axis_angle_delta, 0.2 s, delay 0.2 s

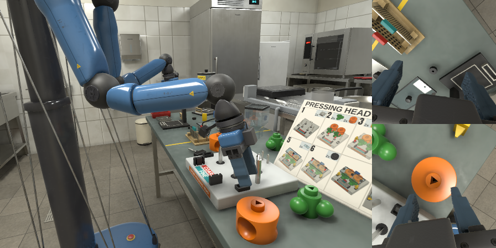R 576 -356 931, 30 -17 -94, -48 -88 0, 52. L 344 410 997, 16 3 -99, -80 59 -11, 94. Base. Camera 436 -839 1208, -2 96 -28, 100 1 -3

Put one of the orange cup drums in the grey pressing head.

right position: 1.4 -0.6 -3.9; rotation: 0.27 -0.26 -0.93 0.1
left position: 0.0 0.0 0.0
